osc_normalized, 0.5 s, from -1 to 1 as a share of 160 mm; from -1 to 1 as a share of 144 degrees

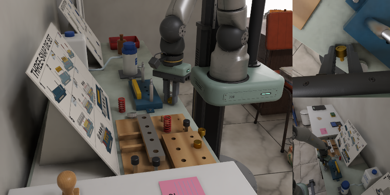R 249 -288 -7, 1 0 -100, -70 -71 0, 18. Camera 1103 -512 421, -89 15 -43, 17 98 -1

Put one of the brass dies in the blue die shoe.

[0.243, 0.053, -0.015, 0.000, 0.003, 0.090, 1.00]
